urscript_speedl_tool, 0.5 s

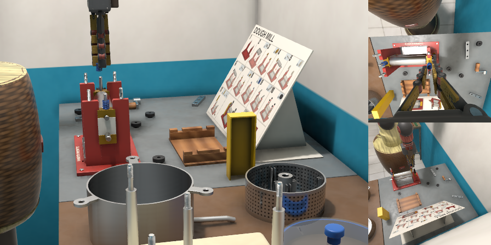R -209 298 1479, 0 100 0, -20 -1 98, 14. Camera 523, 0 30 95, 100 1 0

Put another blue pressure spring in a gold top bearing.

speedl(in_tool([0.001, 0.001, 0.010, 0.00, 0.00, 0.00]), a=5)
rq_move(240)
